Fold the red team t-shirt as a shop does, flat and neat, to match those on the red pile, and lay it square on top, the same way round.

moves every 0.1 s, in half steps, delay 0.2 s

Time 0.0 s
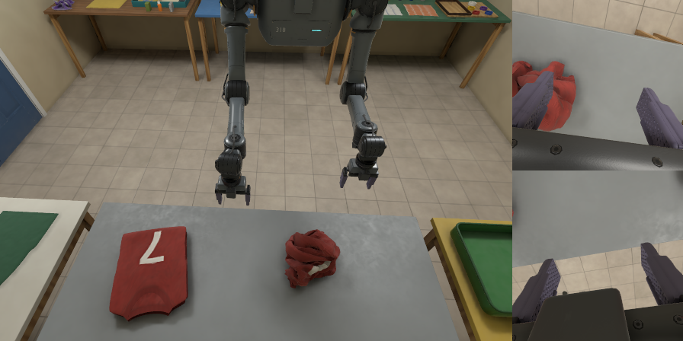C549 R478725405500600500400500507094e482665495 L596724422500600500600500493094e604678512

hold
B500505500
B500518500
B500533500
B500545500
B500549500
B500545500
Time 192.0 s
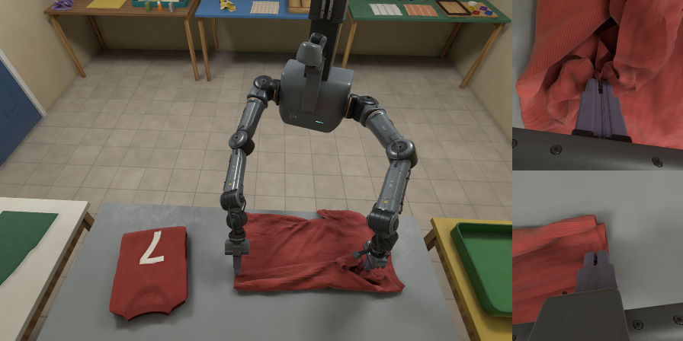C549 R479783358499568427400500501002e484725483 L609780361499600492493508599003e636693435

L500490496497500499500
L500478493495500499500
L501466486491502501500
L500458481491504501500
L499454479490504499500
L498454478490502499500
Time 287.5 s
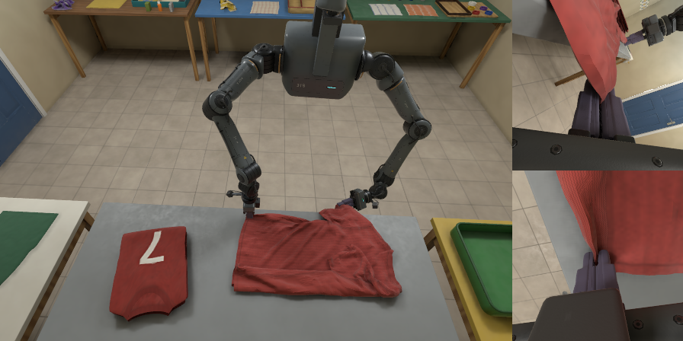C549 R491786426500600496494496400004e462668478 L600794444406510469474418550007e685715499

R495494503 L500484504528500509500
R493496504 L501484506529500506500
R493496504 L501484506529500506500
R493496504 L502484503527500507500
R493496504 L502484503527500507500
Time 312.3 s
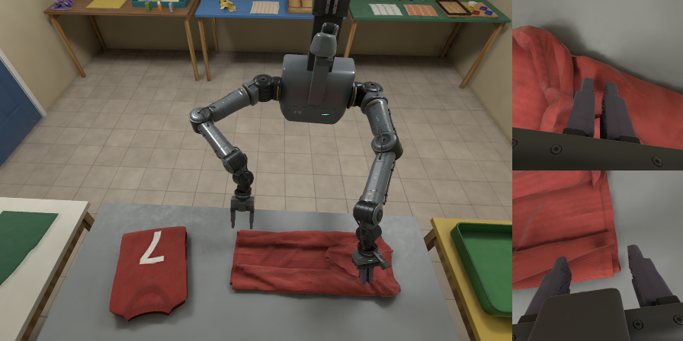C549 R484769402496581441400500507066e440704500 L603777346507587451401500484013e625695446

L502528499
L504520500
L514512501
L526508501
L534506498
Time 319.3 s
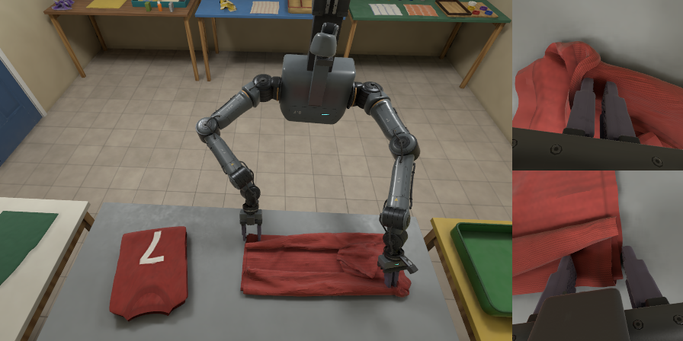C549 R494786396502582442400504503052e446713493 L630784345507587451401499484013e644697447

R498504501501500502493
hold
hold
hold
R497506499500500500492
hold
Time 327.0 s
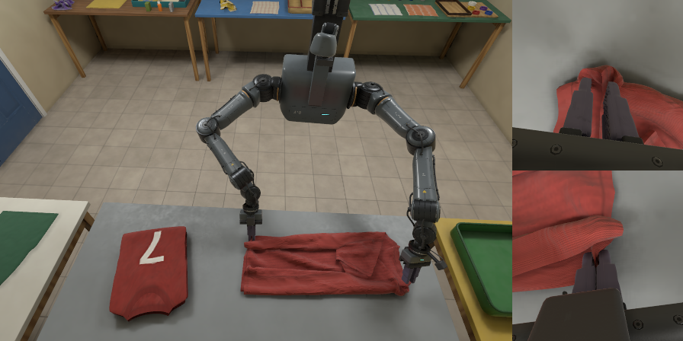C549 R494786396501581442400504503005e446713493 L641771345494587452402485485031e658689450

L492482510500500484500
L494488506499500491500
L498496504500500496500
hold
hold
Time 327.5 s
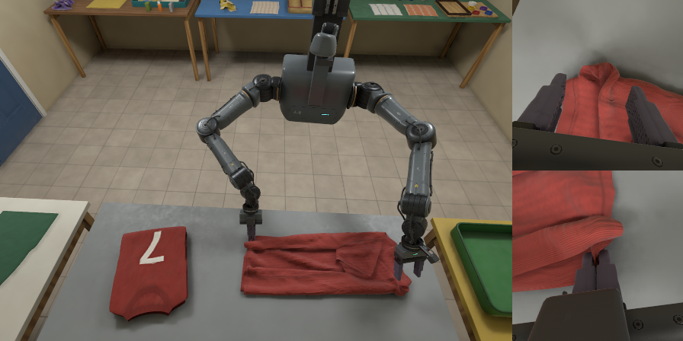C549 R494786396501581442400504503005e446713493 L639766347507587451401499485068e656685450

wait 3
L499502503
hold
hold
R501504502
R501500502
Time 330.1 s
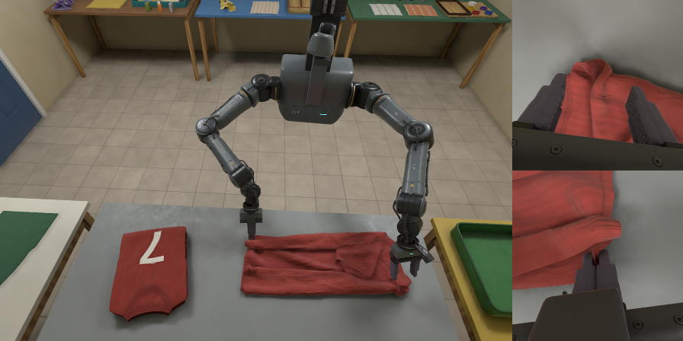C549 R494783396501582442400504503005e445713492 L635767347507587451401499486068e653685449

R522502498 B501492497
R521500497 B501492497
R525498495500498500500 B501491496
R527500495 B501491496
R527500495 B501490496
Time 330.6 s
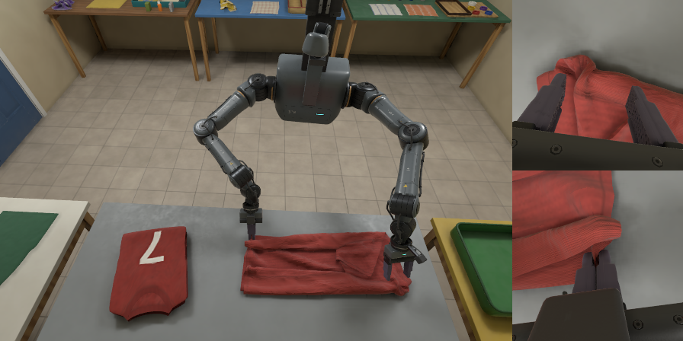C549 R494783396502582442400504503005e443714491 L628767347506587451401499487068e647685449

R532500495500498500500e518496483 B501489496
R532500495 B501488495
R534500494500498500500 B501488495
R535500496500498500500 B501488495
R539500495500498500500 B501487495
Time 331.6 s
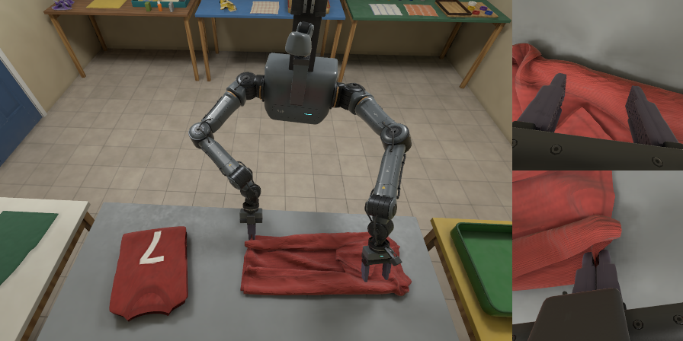C549 R494783396501582442400504503005e439715487 L606767345504587451400499491068e629685447

R544500495500498500500e532498479 B502484494
R544498492500498500500e533504481 B502484494
R545500494500498500500e533502481 B502484493
R548500495500496500500e533500481 B502484493
R547500493 B503484493
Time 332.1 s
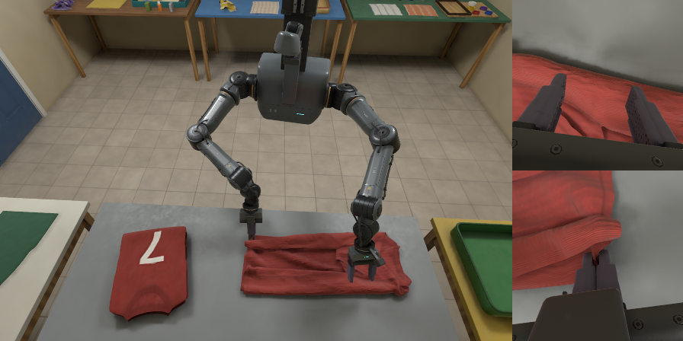C549 R494783396502582443400504503005e437715485 L592767345503587450400499493068e618685445

R548500495500498500500 B503484493
R548500495500498500500 B503483493
R548500495500496500500 B503483494
R546500496 B503483494
R548498495498498501500 B503483493
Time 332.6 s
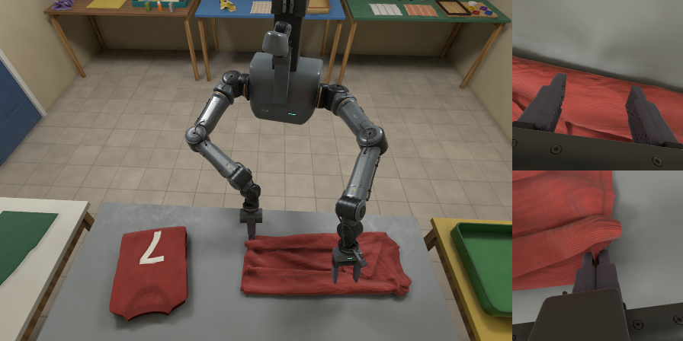C549 R494783396502582443400504503005e435716483 L577767344502587450400499496068e606685444

R548500495498498501500e537498485 B503483493
R549500496500498500500e537494485 L500500500 B503484493
R549500496500496500500 B503484493
R549500496 B503484493
R546500496500498500500 B503484494
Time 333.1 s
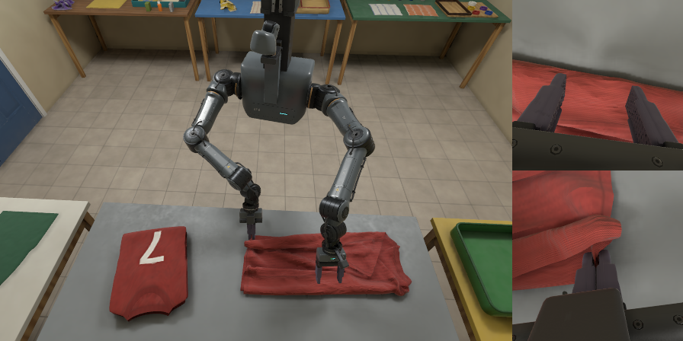C549 R494783396502582442400504503005e434716482 L563767344500587450400499499068e593685443

R545500497500498500500 B503484494
R545500497500496500500 B503484494
R545500497 B503484493
R545500497500498500500 B503485493
R543500498500498500500e536492490 B502485494
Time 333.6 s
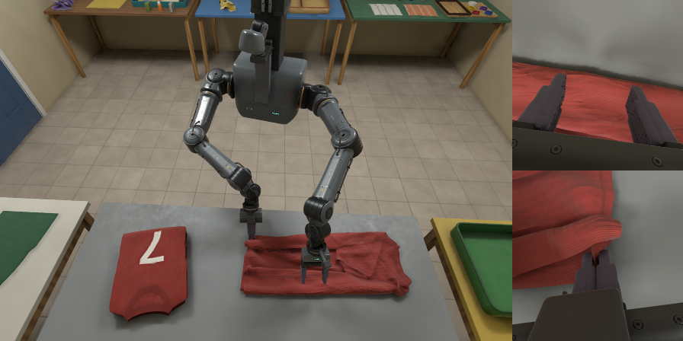C549 R494783396502582442400504503005e434717482 L548767344499587450400499501068e582685442

R543498498500498500500 B502485495
R541498499500498500500 B503486495
R538500498500498500500 B503487494
R537500496500498500500 B502487494
R537500499500498500500 B502487495
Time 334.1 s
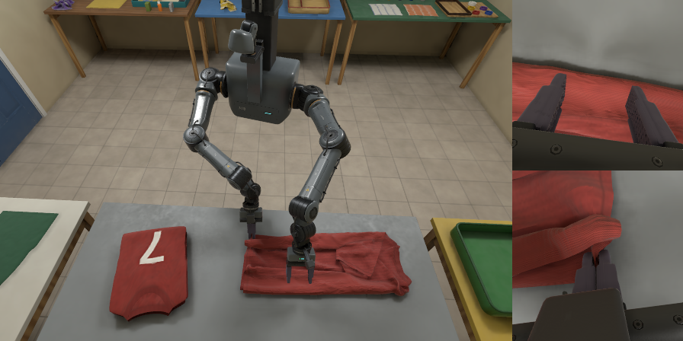C549 R494783397501582442400504503005e434716483 L535767344498587450400499503068e571685441

R533502501500498500500 B502488495
R532500499500498500500 B502489495
R533498497500498500500 B502489496
R530500499 B502489496
R528500500500498500500 B502490496
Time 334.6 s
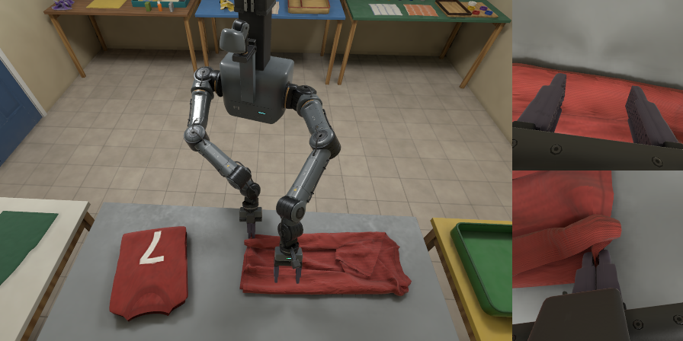C549 R494783397502582442400504503005e435716485 L525767345497587450400499505068e562685441

R525500499 B502491496
R522500498500498500500 B502492497
R523500500 B501493497
R521500499 B501493497
R519500500 B501494497
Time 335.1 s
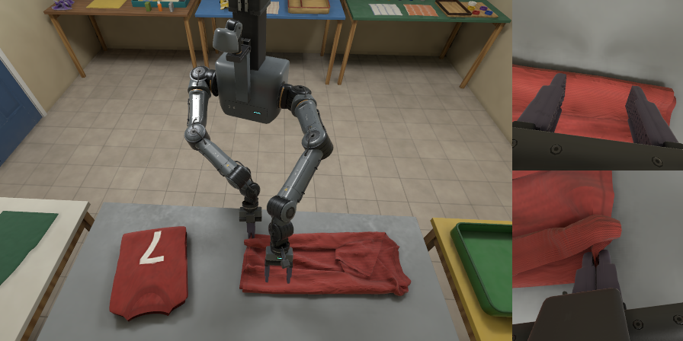C549 R494783398502582442400504503005e435716486 L517767345496587450400499507068e556685441

R514500501 B501494498
R513500499500498500500 B501495498
R512500500e513490499 B501496499
R509500499 B501497499
R508498498 B500498499
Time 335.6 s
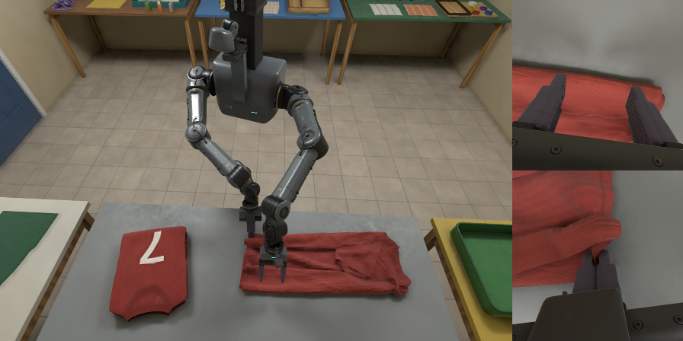C549 R494783398502582443400504503005e436715487 L512767346496587451400499507068e552685441

R504500500 B500498499
hold
hold
hold
hold
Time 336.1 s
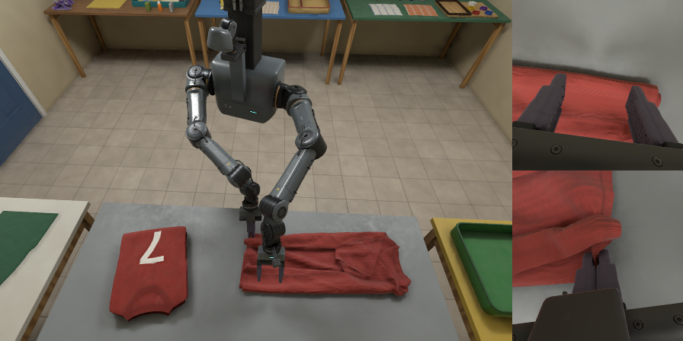C549 R493783398502582442400504503005e436714487 L511767346496587451400499508068e551685441

hold
hold
L482500501
L463502501499498498500
L445506502
L437510503500498496500
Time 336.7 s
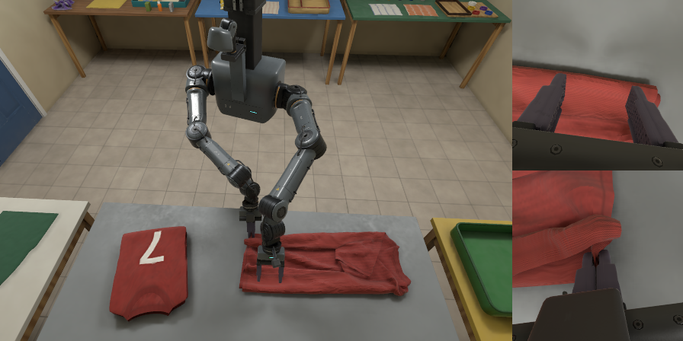C549 R494783398502582442400504503005e436714487 L509767346496587450400500507068e547686441

L441516503
L448520503500498496500
L459528501
L466536502
L479538501
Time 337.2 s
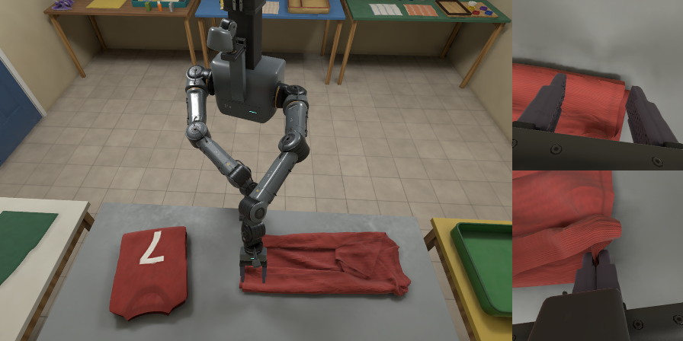C549 R494783398502582442400504503005e436714487 L493771346500587450400503506068e530691442

L487534498
L495520499
hold
hold
hold
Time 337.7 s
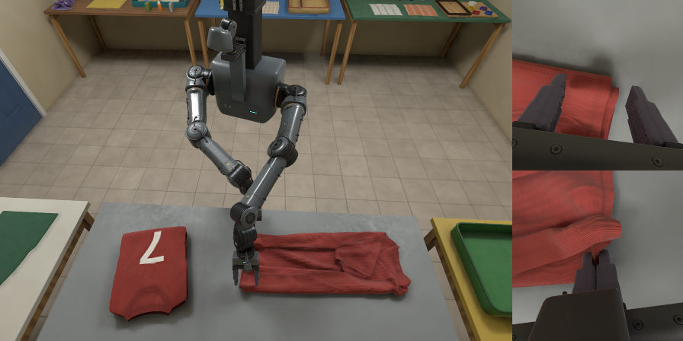C549 R493783398502582443400504503005e436714487 L489779347500587450400503506068e525697443

hold
hold
L499498498
hold
hold
hold
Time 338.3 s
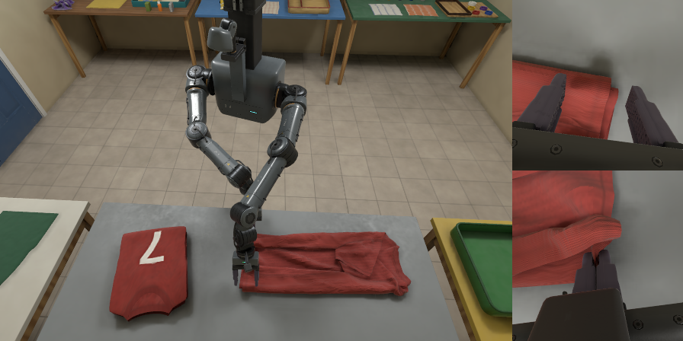C549 R493783398502582442400504503005e436714487 L489778346500587450400503506068e525697443

hold
L500502500
L500506500
L498510501
L498512501
L500512500
L503512501500498500500
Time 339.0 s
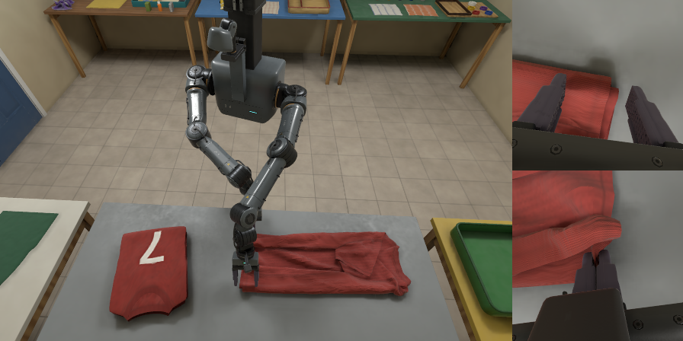C549 R494783398502582443400504503005e436714487 L488780346500587450400503506068e524698443

L501510502
L500510500
L500512500
L500512500
L500510500
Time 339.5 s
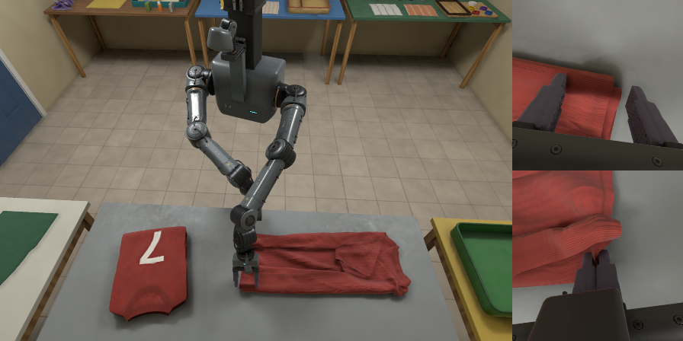C549 R493783398502582442400504503005e436714487 L489783346500587450400503505068e523701443

L500496500
hold
L500496500
hold
hold
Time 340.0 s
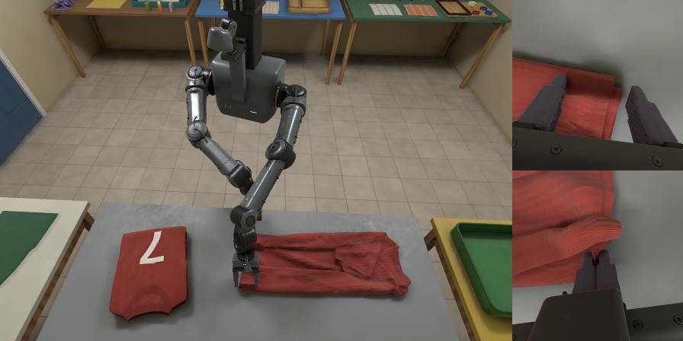C549 R494783398502582442400504503005e436714487 L489783346500587450400503505068e523701443

hold
L499504498
L499510498499500498500
L498514501
L498512501
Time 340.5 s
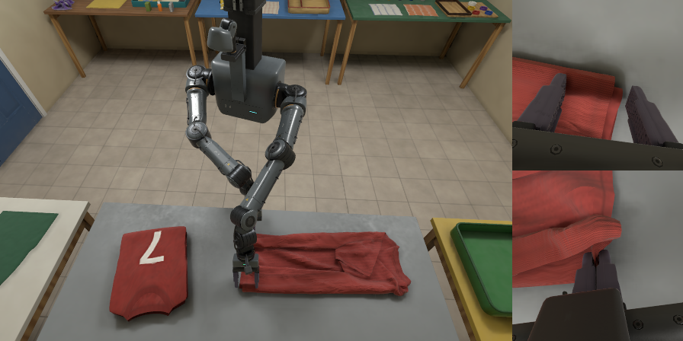C549 R494783398502582442400504503005e436714487 L489785346501586450400504505068e522702444

L502506499
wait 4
L500502500
L500504500
L500506500500502500493
L500504500
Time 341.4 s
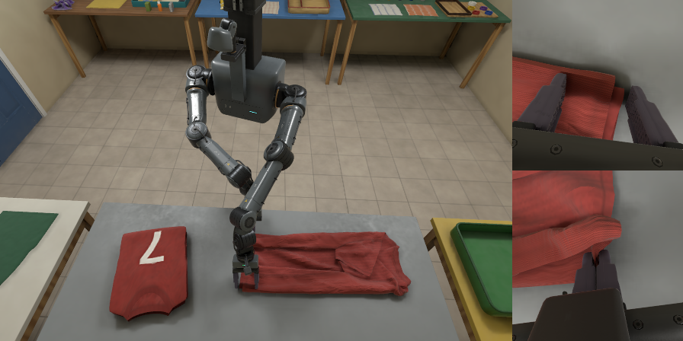C549 R494783398502582442400504503005e436714487 L489786346501586450400504505068e522703444

hold
hold
hold
L497506499
hold
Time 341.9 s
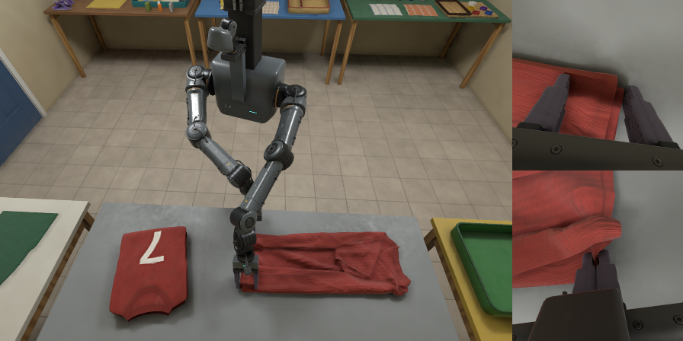C549 R494783398502582442400504503005e436714487 L489786346501586450400505505061e522703444

L498506501
hold
L498508501
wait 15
L497508499
hold
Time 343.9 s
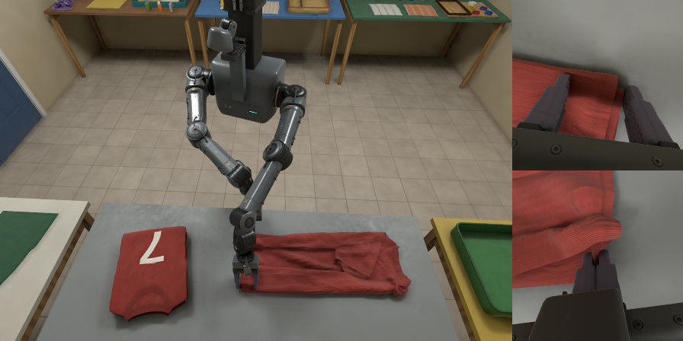C549 R494783398502582442400504503005e436714487 L489786346502586449400505505061e521704444

L498508501
L499508503501500502497
L498508501501500502490
L498508501501500502490
L499508503499500503490
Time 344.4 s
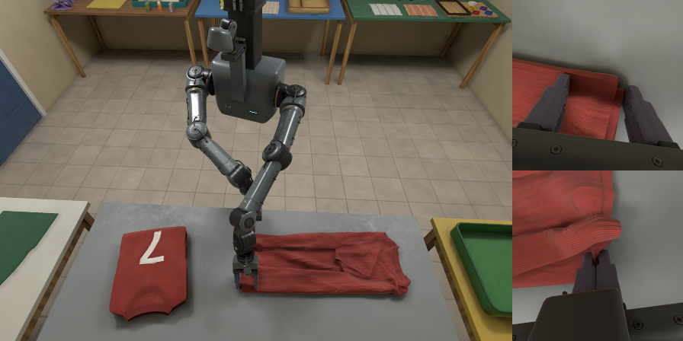C549 R494783398502582442400504503005e436714487 L489786346502586450400505505061e520704445

L497510502499502503509
L497510502501502502500
hold
hold
L500510504501500502492
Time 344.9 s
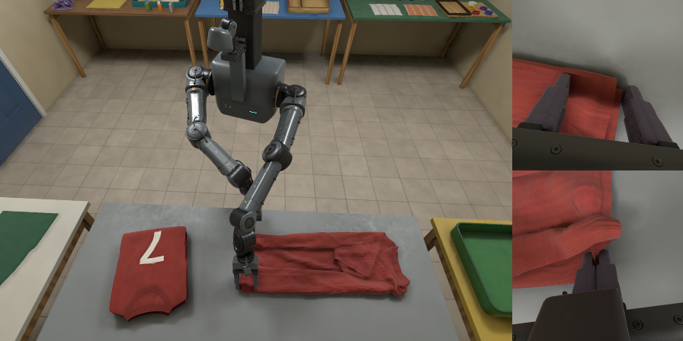C549 R493783398502582442400504503005e436714487 L489786345501586449400504505060e520704445

hold
hold
hold
hold
L495512503
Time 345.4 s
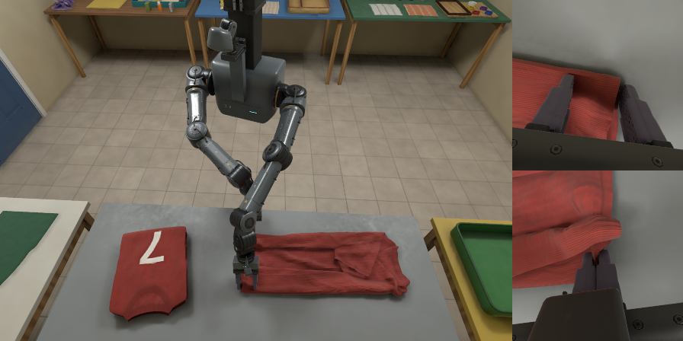C549 R494783398502582442400504503005e436714487 L489786345502586449400504505053e521704444

L498512504501502502493
hold
L496512505501500502500
hold
L496510505501500502492
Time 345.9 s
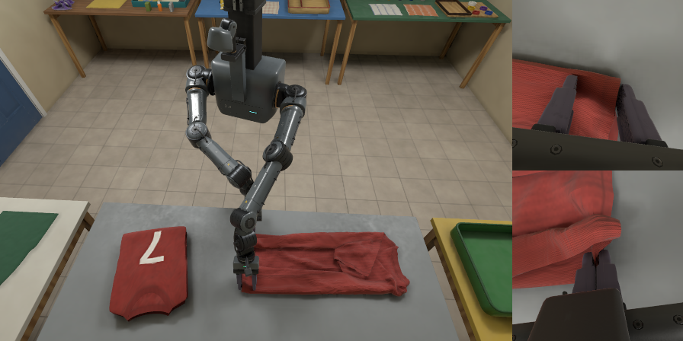C549 R494783398502582442400504503005e436714487 L489786345502586449400505505046e520704445

hold
hold
hold
L494510506501502502492
hold
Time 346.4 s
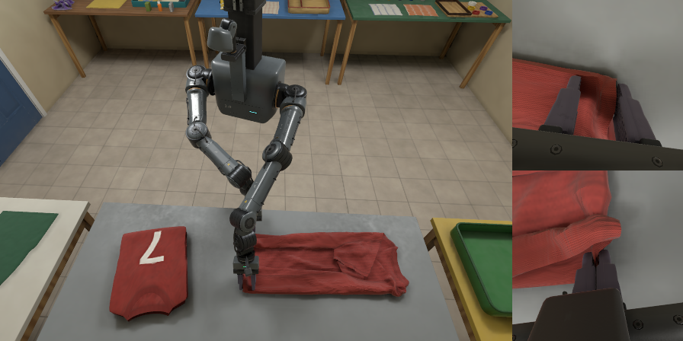C549 R494783398502582442400504503005e436714487 L489786345502586449400505504038e520704445

L494512506
hold
L494512506502500503493
hold
L494510506503502501500
hold
